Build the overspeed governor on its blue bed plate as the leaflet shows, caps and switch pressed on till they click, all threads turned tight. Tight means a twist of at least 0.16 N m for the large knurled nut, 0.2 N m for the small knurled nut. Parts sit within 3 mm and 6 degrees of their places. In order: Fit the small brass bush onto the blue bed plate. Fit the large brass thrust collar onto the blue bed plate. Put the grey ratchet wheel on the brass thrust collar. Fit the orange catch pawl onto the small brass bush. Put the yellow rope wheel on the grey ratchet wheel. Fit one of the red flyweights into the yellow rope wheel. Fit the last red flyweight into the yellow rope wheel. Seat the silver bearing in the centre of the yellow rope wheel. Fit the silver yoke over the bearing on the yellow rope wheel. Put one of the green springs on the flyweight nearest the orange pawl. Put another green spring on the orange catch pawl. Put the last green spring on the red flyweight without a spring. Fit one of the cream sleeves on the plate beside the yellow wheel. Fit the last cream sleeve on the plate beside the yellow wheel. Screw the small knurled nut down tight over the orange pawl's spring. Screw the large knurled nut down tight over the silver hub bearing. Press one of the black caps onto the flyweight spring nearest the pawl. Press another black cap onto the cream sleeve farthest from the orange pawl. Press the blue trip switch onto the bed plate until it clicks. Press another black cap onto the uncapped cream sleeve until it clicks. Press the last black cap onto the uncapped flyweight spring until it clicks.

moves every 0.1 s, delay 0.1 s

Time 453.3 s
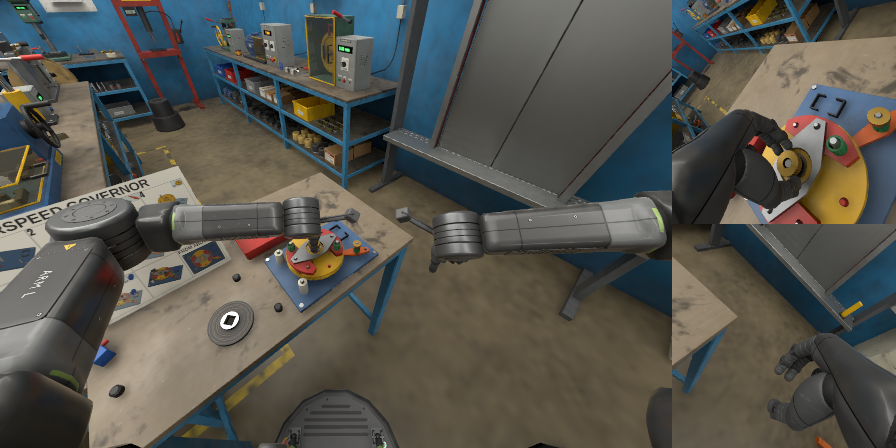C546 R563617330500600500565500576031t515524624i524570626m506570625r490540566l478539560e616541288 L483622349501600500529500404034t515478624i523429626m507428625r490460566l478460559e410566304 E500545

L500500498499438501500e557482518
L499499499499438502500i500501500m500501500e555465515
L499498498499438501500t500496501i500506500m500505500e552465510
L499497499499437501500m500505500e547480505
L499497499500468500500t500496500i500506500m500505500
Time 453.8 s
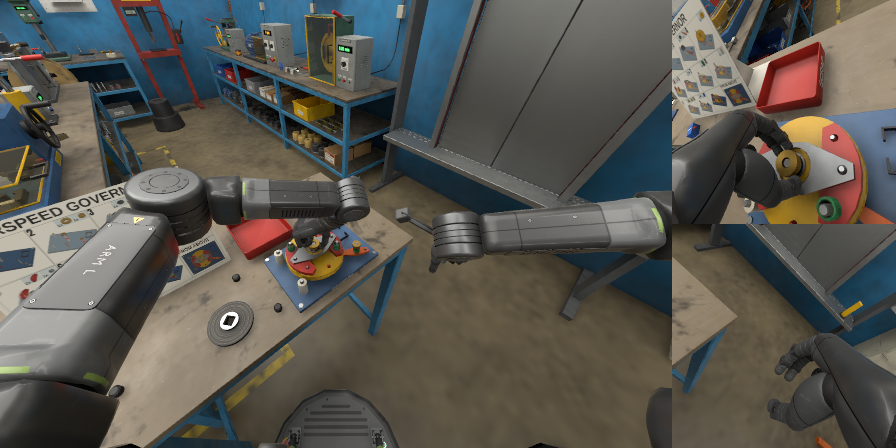C546 R562617330500600500565500576031t515524624i524570626m506570625r490540566l478539560e616541288 L483622349501600501598500481030t515476625i524431626m507431625r490460566l478460559e436557312 E500545

L499499499500514500500t501498499i500502499m500501499
L498499498500549500500t501492498i500504499m500504498r500500499e474482499
L498499498500561500500t501487497i499507498m499506498r500500497l500500497
L499498499500563500500t501484496i499508498m499507498l501500497
L499498499500561501500t500484496m500506498r500500497e456482490
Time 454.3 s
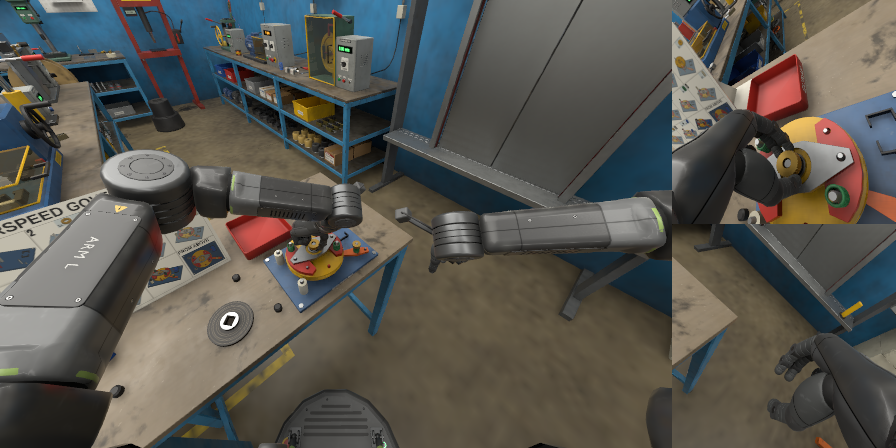C546 R562617330500600500565500576031t515524624i524570626m506570625r490540566l478539560e616541288 L483622349500600501580500440028t516475624i524433626m506433625r490460564l478460558e433551312 E500545

L499498499500562501500i499508498r500500497l501499498
L499498499500562500500l500500498e451488483
L499498499500561499500t499485496r500500497l500500498
L499499498500561499500l500500498e458492480
L499499498500554499500r499499497l500499498
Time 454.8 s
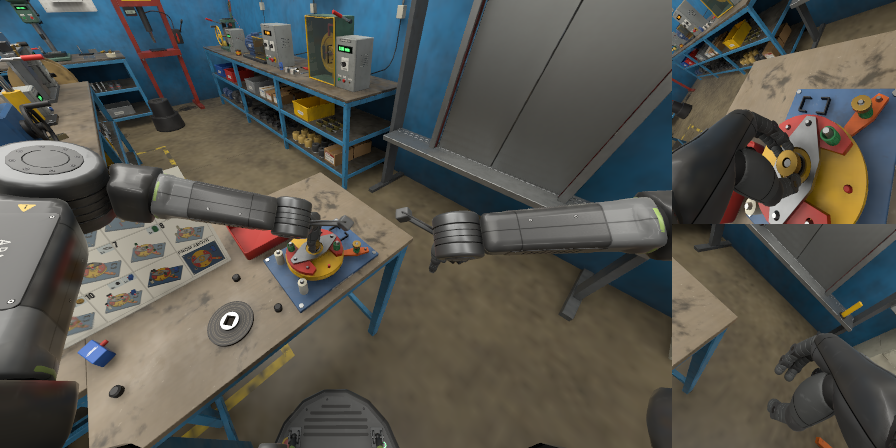C546 R562617330500600500565500576031t515524624i524570626m506570625r490540566l478539560e616541288 L483622349499600500485500401027t516475624i524432626m507433625r491460560l479460554e411544304 E500545

L499498498500541499500
L499498499500532499500e494487494
L500499499500528500500t500487497i499510498m499508498r500499498l500499498
L499498499500527500500
L499498499500526500500e495509499
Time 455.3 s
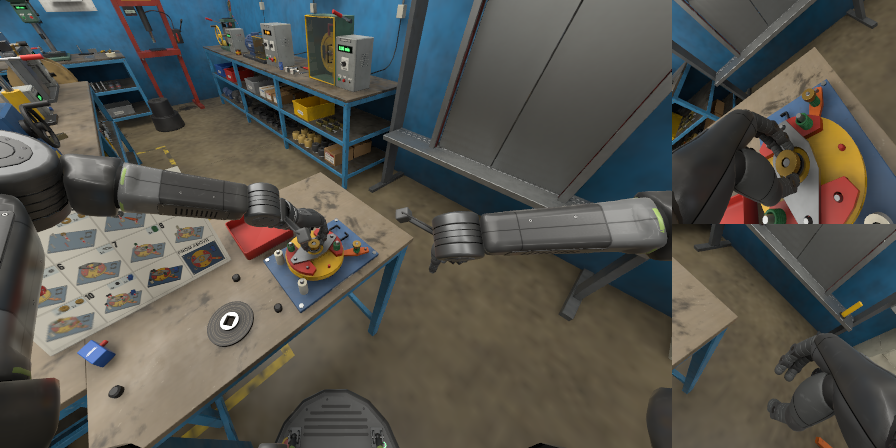C546 R562617330500600500565500576031t515524624i524570626m506570625r490540566l478539560e616541288 L483622348499600500428500431027t514474624i524432626m506432625r490458557l478459552e403538299 E500545

L499498500500525499500t501486497m500508497r500498499e489530499
L499499499500525499500e487541498
Re501501500 L499498499500526499500e493542499
L499498499500529500500e501544502
L500498499500539501500e510548504
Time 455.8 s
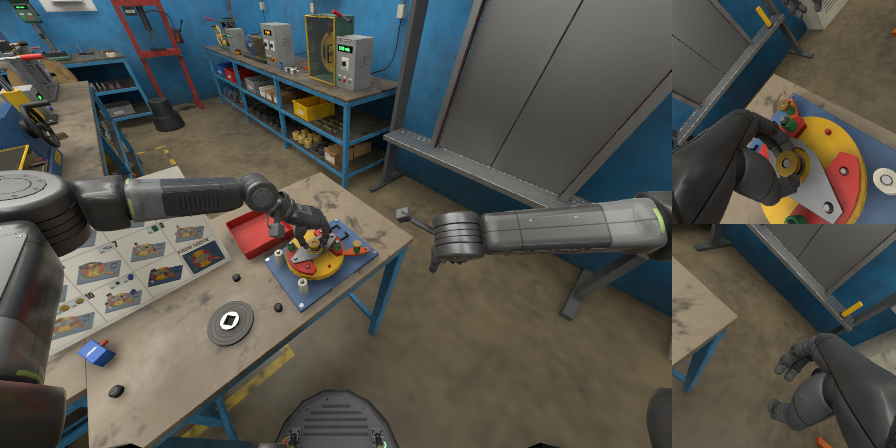C546 R563617330500600500565500576031t515524624i524570626m506570625r490540566l478539560e616542288 L484622349500600500405500469027t514474624i524433626m506432625r490457555l478458551e400551299 E500545

L499499499500547500500
L499499499500555500500
L499498499500559500500t502488497i499507498m500506498
L500499499501562500500t501495499i499503499m500503499
L500499498501561500500t500501500i500499500m500499500e564496520
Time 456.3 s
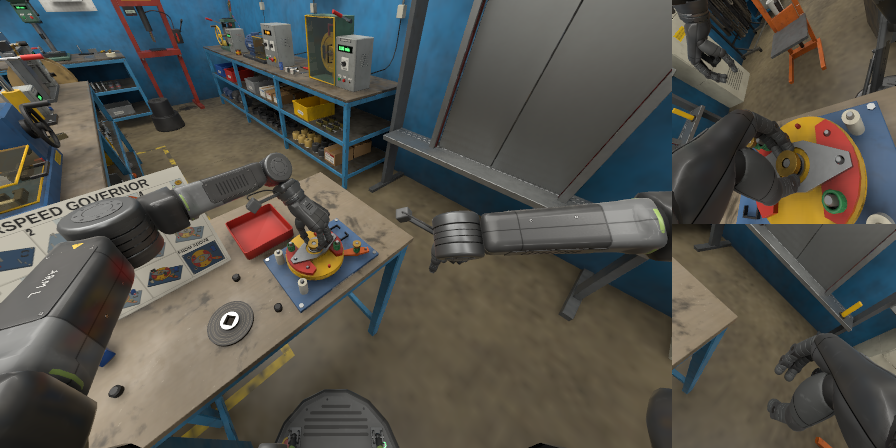C546 R563617330500600500565500576031t515524624i524570626m506570625r490540566l478539560e616542288 L483622349501600500422500563028t515475625i524433626m506432625r490457555l478458551e419567307 E500545

L499498498500544501500t499501500i500499500
Lt499501500i500498500m500497500
Lt499501500i500497500m500497500
Lt499502500i500497500m500497500
Lm500499500
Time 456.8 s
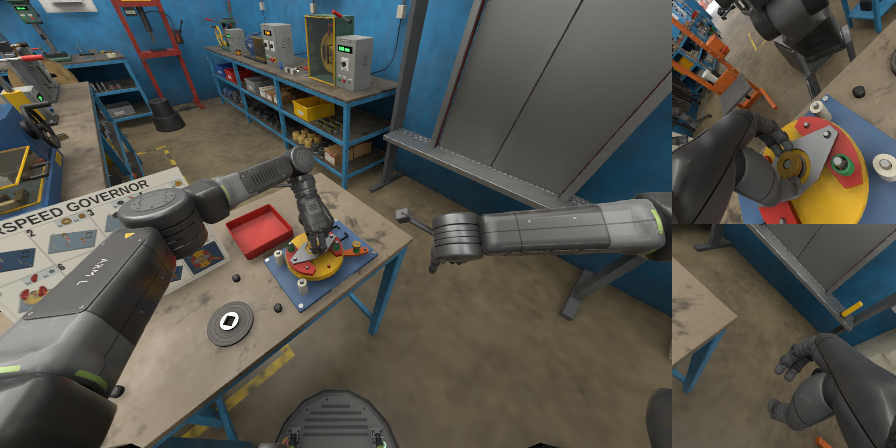C546 R562617330500600500565500576031t515524624i524570626m506570625r490540566l478539560e616542288 L483622348500600500451500587033t515478625i524430626m506429625r490457555l478458551e430566310 E500545

Li500498500r500501501l500501501
L500499499501499500500t500499500i500499500r500503503
L499499499501481500500t501499500r500501505l501502505
L499499499500458500500i500501499r500501504l501501504e456503489
L497500499500442500500r500501507
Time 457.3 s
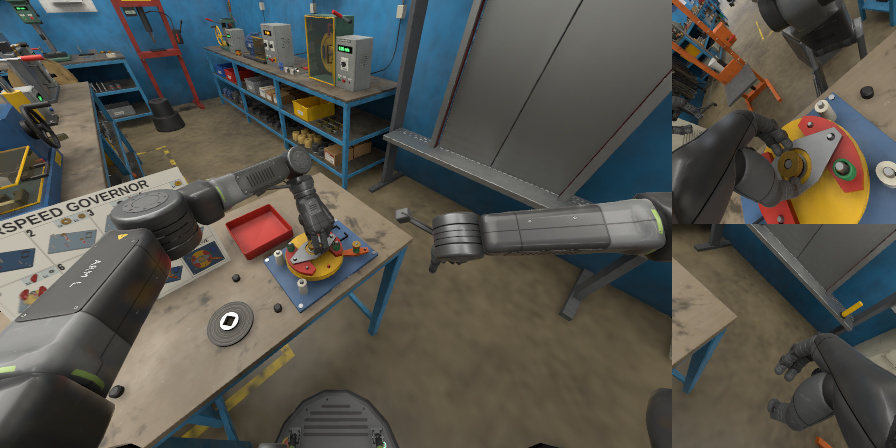C546 R562618330500600500565500576031t515524624i524570626m506570625r490540566l478539560e616542288 L483622349499600501438499578035t515478625i524428626m506429625r490459559l478460554e428566310 E500545

L497499498500438499500r500501505l500500502
L498498498500442498500e449494478
L500497499500447498500r500500502l500500502e461484482
L501498499500452499500l500500502
L501498499501458499500e481479490
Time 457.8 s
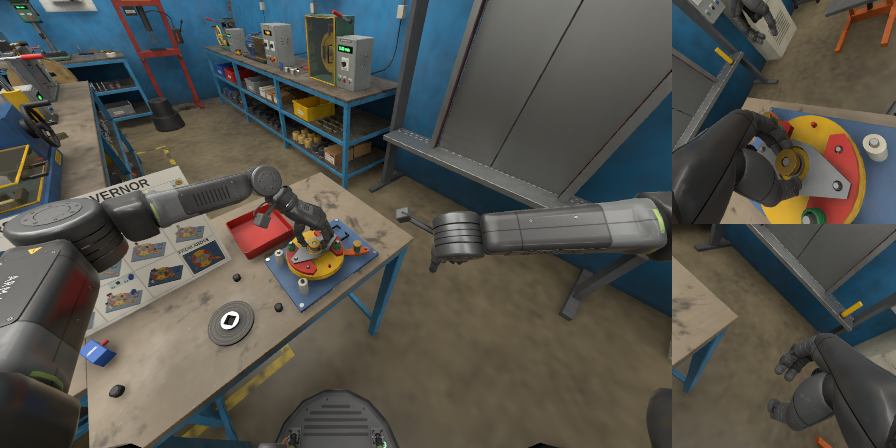C546 R563617330500600500565500576031t515524624i524570626m506570625r490540566l479539560e617542288 L483622349499600500400499491035t515478625i524429625m506429625r490460565l478460557e403564300 E500545

L500499498501464499500l500500501
L500498499500466499500l501500501e497476499
L500499498500466499500
L500499498500465500500
L500499498500465500500l500501501
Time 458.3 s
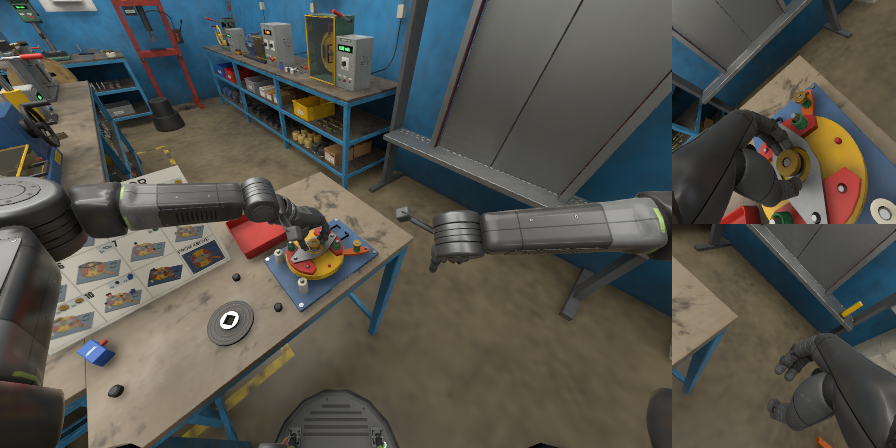C546 R563617330500600500565500576031t515524624i524570626m506570625r490540566l478539560e616542288 L483622348500600500425500434035t515478625i524429625m506429625r490460566l479460559e398552298 E500545

L500498500500462500500
L500499500500455500500
L500499500500447500500e530509517
L500499500501441500500
L500498500501438500500e547510521
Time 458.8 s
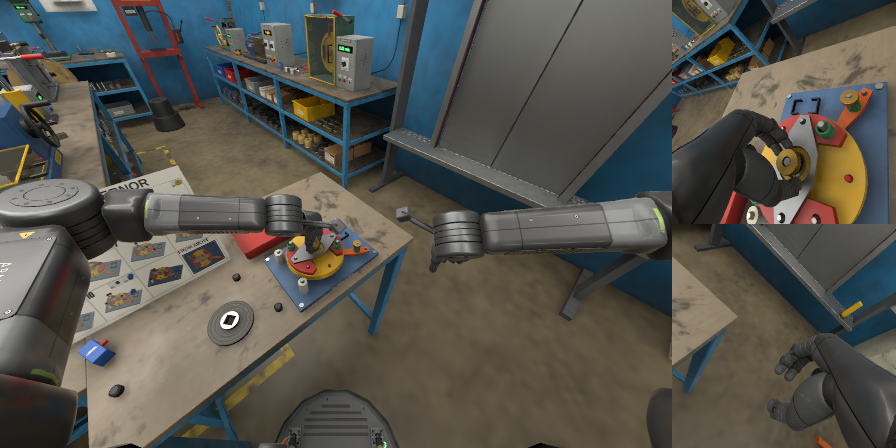C546 R563617330500600500565500576031t515524624i524570626m506570625r490540566l479539560e617542288 L483622349500600500492500400035t515478625i524429625m506429625r490460566l479461560e404556302 E500545

L500500499500437500500
L500499498499437500500e556506517
L499500497499438501500e556491514
L499499498499438501500t500496499i500501500m500502500e553482510
L499499499499437501500t500493499i500504500m500505500e549489506
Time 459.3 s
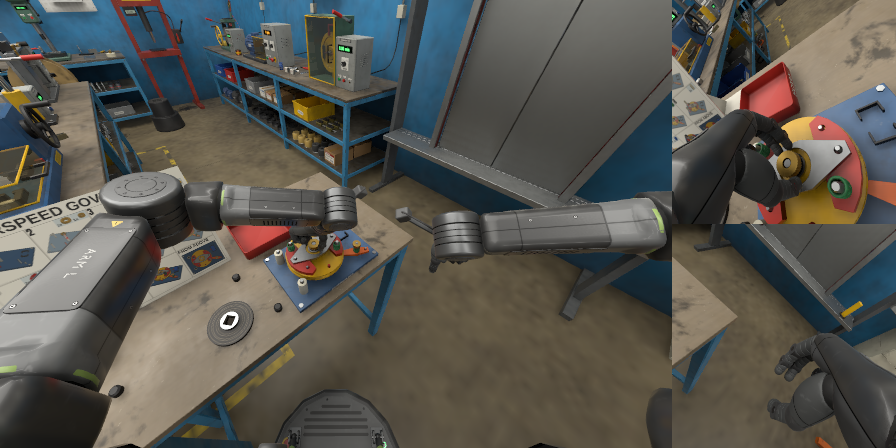C546 R562617330500600500565500576031t515524624i524570626m506570625r490540566l478539560e616542288 L483622349500600501590500456034t515478625i524429625m506429625r490460566l479461560e433557312 E500545

L499498499499442500500t500494500
L499499499500481500500t501500500i500504500m500505500
L498499499500526500500t501499500i500499501m500501500e486489499
L498499499500556500500t501494499i499502500m500503499r500500499l500500499
L499499499500562500500t501487497i499504499m500505498r500500497l501500497
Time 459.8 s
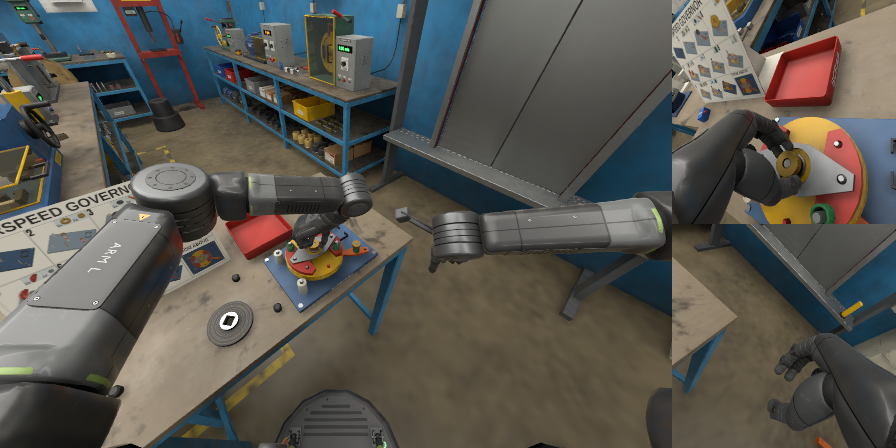C546 R562617330500600500565500576031t515524624i524570626m506570625r490540566l479539560e616542288 L483622349500600501596500473030t516476625i524431626m506432626r490460566l479461560e439556312 E500545

L499500498500562500500t500483496i499506498m500507497e460483493
L499499498500563500500t499485496r500500497l501499497
L498499498500563500500t498484496i499506499m500508498r500500497l501500497e451486485
L498499499500562500500t498485496
L498499499500561500500r500500497l500500498e454491480
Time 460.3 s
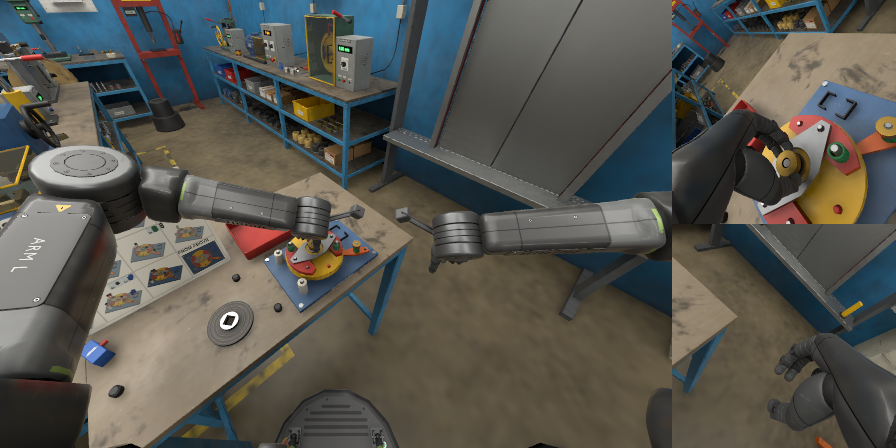C546 R562617330500600500565500576031t515524624i524570626m506570625r490540566l478539560e616542288 L483622349500600500521500402027t516474624i523432625m506432626r491460561l480461555e418547308 E500545

L498499499500559500500m500508497r500500497l500500498
L498499499500551500500e474490485
L499500499500538499500t497486496m500509497r499499498l500499498
L499499499500531499500e495488495
L498499499500529499500
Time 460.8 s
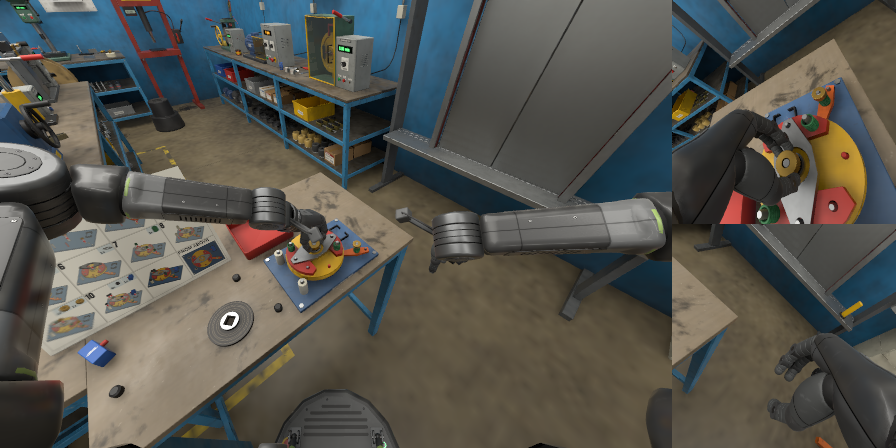C546 R563617330500600500565500576031t515524624i524570626m506570625r490540566l478539560e616542288 L484622348499600500440500420027t515474624i523432625m506432626r490460558l479460552e403543300 E500545

L498499500500528500500i500506498r500499499l500499499
L499499500500527500500e495512499
L499499500500526500500e492533500
L499499500499527499500r500499499l500499499e489544499
L499499500499528499500e495545499
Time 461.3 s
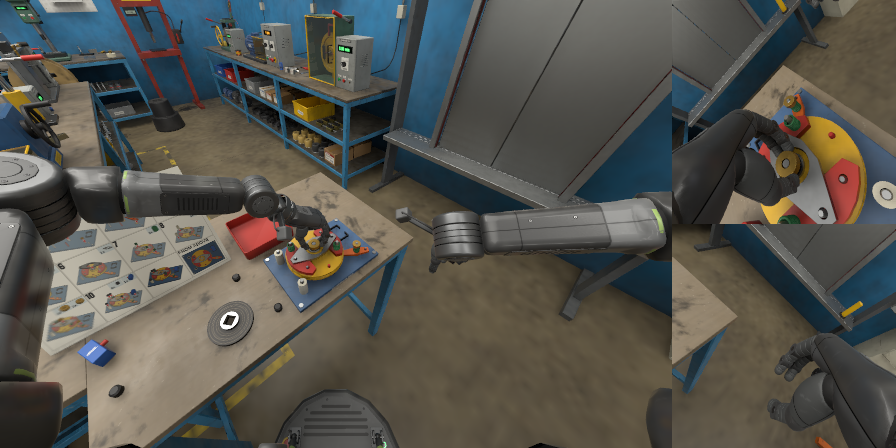C546 R562617330500600500565500576031t515524624i524570626m506570625r490540566l478539560e616542288 L483622349499600501410500457027t514474624i524433625m506432626r490459557l478459551e401545299 E500545

L499499500500536500500e505549502
L499499500501545500500e520549508
L499499500500553500500
L499499500500558500500
L500499499500561501500t500493498i500503499m500505498
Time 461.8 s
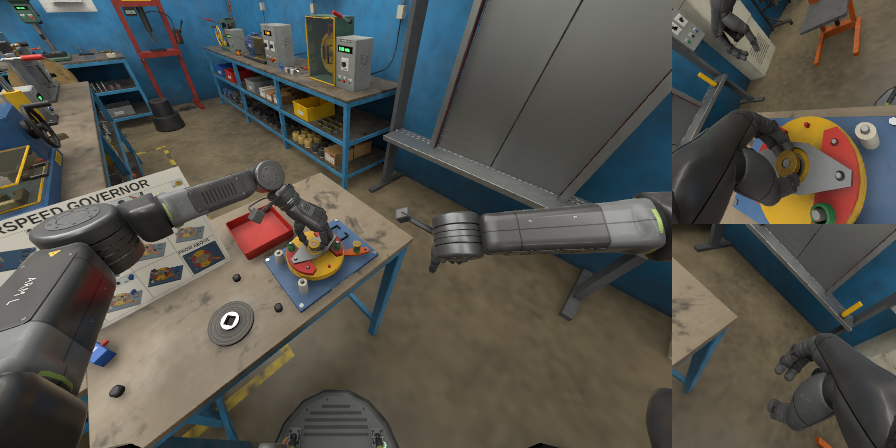C546 R563617330500600500565500576031t515524624i524570626m506570625r490540566l478539560e616542288 L483622349500600500404500529027t514474624i524433625m506432626r490458556l478458551e407567302 E500545

L500499499500563501500t500501500i500501500m500501500
L500498499500551501500i500499500m500499500e557493516
L500498499500526501500t500501500i500498500m500498500
Lt499501500i500497500m500497500
L499499498501501501500
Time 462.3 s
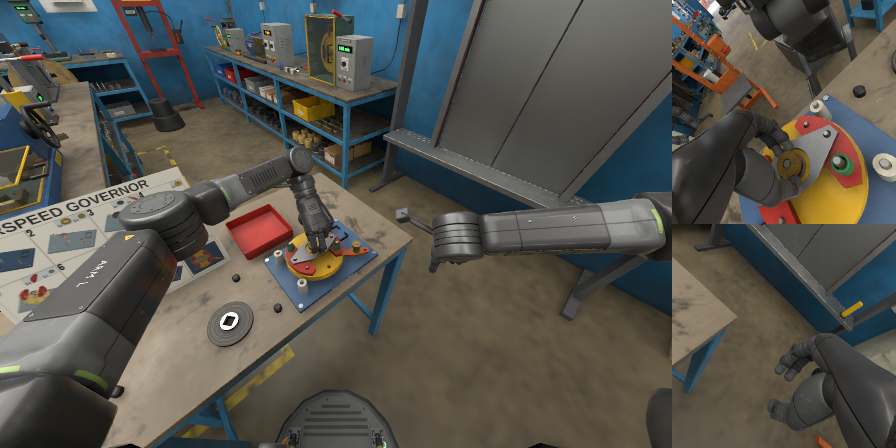C546 R562617330500600500565500576031t515524624i524570626m506570625r490540566l478539560e616542288 L483622348501600500451501587031t515477624i524431625m506430626r490458556l478458551e430567310 E500545

Li500499500
hold
L500499500500496501500
L499499500500476500500
L499500499500454500500e451503487
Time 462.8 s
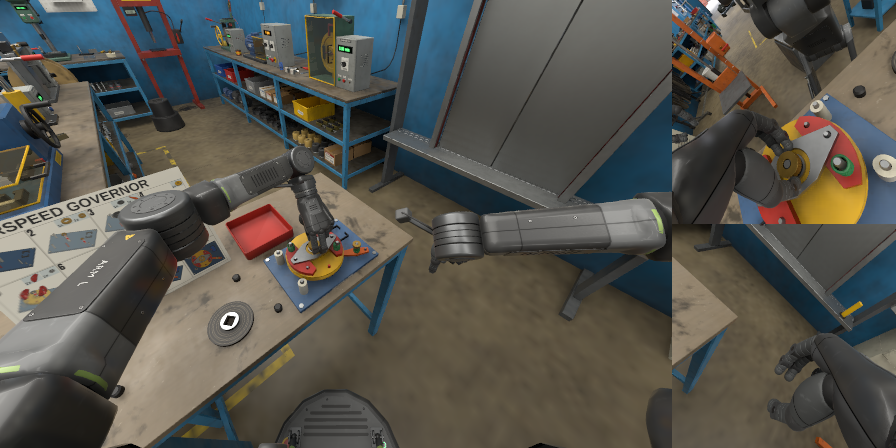C546 R562617330500600500565500576031t515524624i524570626m506570625r490540566l479539560e616542288 L483622349500600500448500585034t515478624i524430625m506429626r490458556l478458551e430567310 E500545

L497499498500440500500
L497498498500439499500m500499500r500501502l500501502
L498498499501443499500r500500503l500501503e451493478
L500499499501448499500r500501503e462482482
L501498499500453499500i499499501
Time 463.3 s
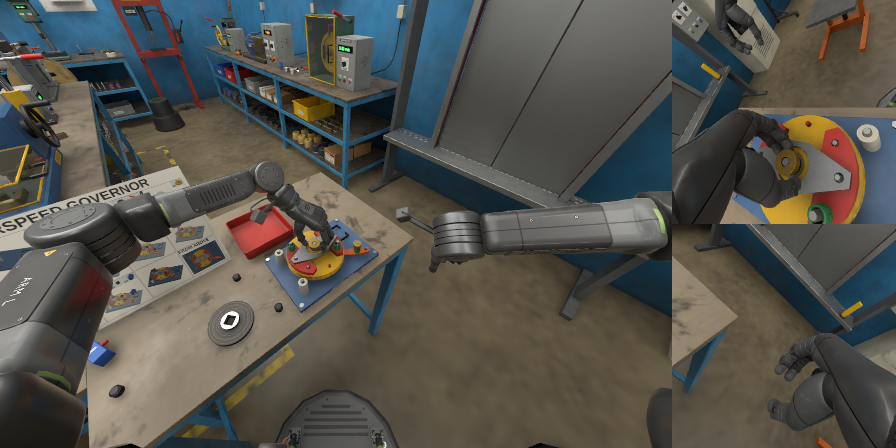C546 R563617330500600500565500576031t515524624i524570626m506570625r490540566l478539560e617542288 L483622349499600500400499505034t514478624i524430625m506428626r490459558l478459553e406566302 E500545

L501498499500459498500r500500502l500500502
L500499499501464499500m500501499r500500502
L499499498500466499500t501500500l501502503e494481497
L500499498500465499500r500500502l501502503
L500499498500464500500r500500502l501501503
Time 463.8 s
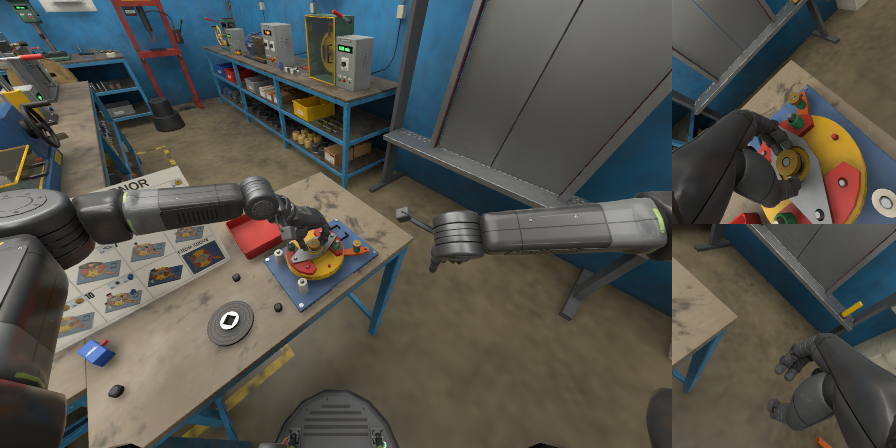C546 R563617330500600500565500576031t515524624i524570626m506570625r490540566l478539560e616542288 L483622349500600500419500441034t515478624i523429626m506429625r490459561l478460556e397557297 E500545

L500499499500464500500r500500502
L500498500500459500500i500500499r500500502l500500502
L500499500500451500500r500500502e524509514
L500499500501444500500
L500499500501439500500r500501501e545509522
